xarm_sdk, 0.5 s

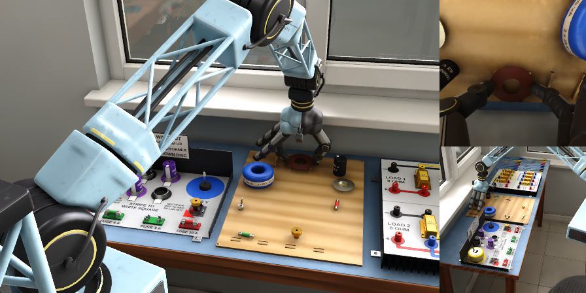R 895 -59 29, 13 4 -99, -27 96 1, 63, tips 0 -44 175, 30 119 162, 0 42 178, -30 122 159. Base. Camera -294 -512 841, 73 44 -52, 49 -87 -4
arm.set_servo_cartesian([894.9, -59.2, 29.3, 179.5, 7.6, -164.5])
arm.set_gripper_position(350)
arm.move_thumb(0.0, -44.0, 175.3)
arm.move_index(30.3, 118.8, 162.1)
arm.move_middle(0.0, 41.9, 177.6)
arm.move_ring(-30.3, 122.4, 159.1)
base.move(0.0, 0.0, 0.0)

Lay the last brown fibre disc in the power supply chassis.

arm.set_servo_cartesian([895.0, -58.6, 26.7, 179.4, 7.6, -164.5])
arm.set_gripper_position(276)
arm.move_thumb(0.0, -35.8, 175.9)
arm.move_index(30.3, 125.1, 156.4)
arm.move_middle(0.0, 34.0, 177.7)
arm.move_ring(-30.3, 124.4, 157.1)
